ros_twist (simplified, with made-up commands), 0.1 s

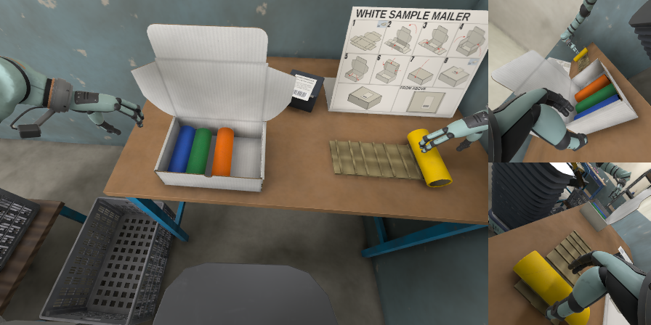R 482 -516 884, -1 -14 -99, 5 99 -14, 71, tips 13 -3 105, 17 81 105, 4 81 105. L 468 292 961, 8 -19 -98, -34 92 -21, 44, tips 13 -11 104, 18 -68 105, 3 -68 105. Base. Head 2 50. Camera 143 2 1336, 53 2 -85, 3 -100 0

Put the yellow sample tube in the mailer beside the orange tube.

right_twist: {linear: {x: -0.003, y: 0.014, z: -0.002}, angular: {x: 0.00, y: 0.00, z: 0.00}}
right_gripper: {position: 0.071}
right_thumb: {thumb_x: 0.000, thumb_y: 0.000, thumb_z: 0.000}
right_index: {index_x: 0.000, index_y: 0.000, index_z: 0.000}
right_middle: {middle_x: 0.000, middle_y: 0.000, middle_z: 0.000}
left_twist: {linear: {x: 0.000, y: 0.000, z: 0.000}, angular: {x: 0.00, y: 0.00, z: 0.00}}
left_gripper: {position: 0.044}
left_thumb: {thumb_x: 0.000, thumb_y: 0.000, thumb_z: 0.000}
left_index: {index_x: 0.000, index_y: 0.000, index_z: 0.000}
left_middle: {middle_x: 0.000, middle_y: 0.000, middle_z: 0.000}
cmd_vel: {linear: {x: 0.000, y: 0.000}, angular: {z: 0.00}}
head: {pan: 0.00, tilt: 0.00}
